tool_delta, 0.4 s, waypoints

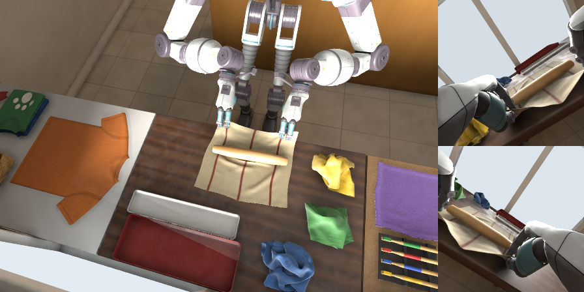R -35 973 596, -10 93 -34, -23 -36 -91, 0, tips 21 54 151, 31 69 154, 6 66 152. L 199 971 533, -9 93 -36, 24 37 90, 0, tips 22 -55 150, 31 -72 154, 6 -66 152. Base. Camera 1812, -6 89 45, 100 7 0

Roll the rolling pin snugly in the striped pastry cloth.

R498529488516501500500t504523490i499481492m500495498 L497470489485500500500t503483492i498518493m500504498 B500500500
